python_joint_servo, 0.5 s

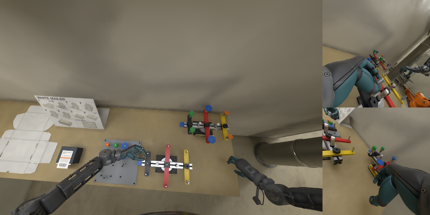R joints -42 102 -49 119 -78 -39 147, 156 -427 1053, 1 0 -100, 93 38 1, 38, tips 15 20 124, 24 73 126, 6 74 125, -10 40 66. L joints -4 45 -51 83 149 -51 -56, 237 109 1039, -50 -84 -22, -86 51 -1, 12, tips 15 -33 125, 24 -60 126, 6 -59 126, -10 -42 59. Torso joints 695. Base. Camera 219 -3 1835, 40 -2 -92, -5 -100 0
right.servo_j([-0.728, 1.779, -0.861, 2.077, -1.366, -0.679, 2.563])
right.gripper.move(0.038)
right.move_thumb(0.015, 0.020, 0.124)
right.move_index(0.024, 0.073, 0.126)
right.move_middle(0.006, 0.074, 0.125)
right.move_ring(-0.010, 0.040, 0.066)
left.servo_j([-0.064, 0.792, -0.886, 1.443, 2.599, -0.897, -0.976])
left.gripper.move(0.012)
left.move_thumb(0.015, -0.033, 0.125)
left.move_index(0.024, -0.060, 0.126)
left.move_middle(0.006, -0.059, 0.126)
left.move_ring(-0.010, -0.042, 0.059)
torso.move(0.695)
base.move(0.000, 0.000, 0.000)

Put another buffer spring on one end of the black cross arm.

right.servo_j([-0.728, 1.777, -0.860, 2.076, -1.366, -0.678, 2.562])
right.move_thumb(0.015, 0.021, 0.124)
right.move_index(0.024, 0.074, 0.126)
left.servo_j([-0.215, 0.569, -0.635, 1.295, 2.608, -1.013, -0.950])
left.gripper.move(0.000)
left.move_thumb(0.015, -0.039, 0.123)
left.move_index(0.023, -0.057, 0.125)
left.move_middle(0.006, -0.057, 0.124)
left.move_ring(-0.010, -0.042, 0.060)
